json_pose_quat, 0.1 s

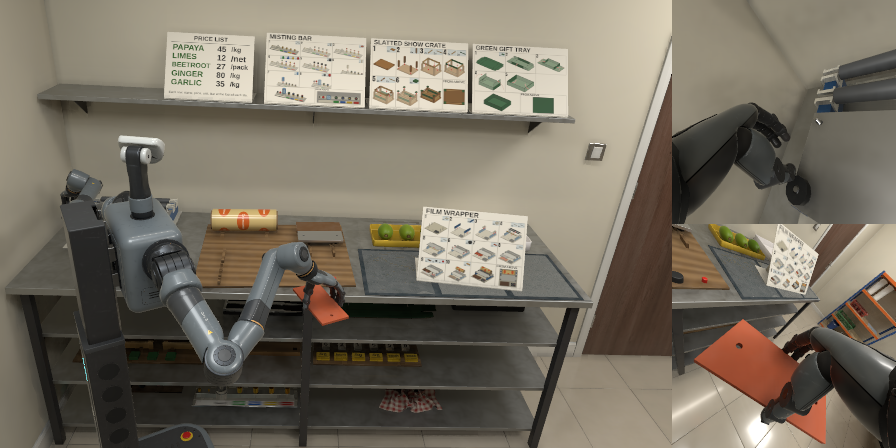R 486 -303 201, 0 0 -100, 100 -1 0, 84, tips 17 -3 124, 28 97 125, 6 98 125, -17 98 122. L -60 917 99, -2 6 -100, 29 -96 -6, 34, tips 14 -24 123, 26 -74 125, 6 -75 125, -13 -40 66. Base. Camera -225 -1483 1131, 48 76 -43, 86 -51 6
{"right": {"position": [0.486, -0.303, 0.201], "rotation": [0.001, -0.712, -0.702, 0.003], "gripper": 0.084, "thumb": [0.017, -0.003, 0.124], "index": [0.028, 0.097, 0.125], "middle": [0.006, 0.098, 0.125], "ring": [-0.017, 0.098, 0.122]}, "left": {"position": [-0.060, 0.917, 0.099], "rotation": [0.030, -0.989, -0.145, 0.007], "gripper": 0.034, "thumb": [0.014, -0.024, 0.123], "index": [0.026, -0.074, 0.125], "middle": [0.006, -0.075, 0.125], "ring": [-0.013, -0.040, 0.066]}, "base": [0.000, 0.000, 0.000]}

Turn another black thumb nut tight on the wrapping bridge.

{"right": {"position": [0.486, -0.304, 0.201], "gripper": 0.070, "thumb": [0.018, 0.031, 0.124], "index": [0.030, 0.078, 0.127], "middle": [0.004, 0.087, 0.125], "ring": [-0.019, 0.093, 0.122]}, "left": {"position": [-0.041, 0.906, 0.099], "rotation": [0.032, -0.989, -0.147, 0.007], "gripper": 0.037, "thumb": [0.018, -0.021, 0.123]}, "base": [0.000, 0.000, -0.001]}
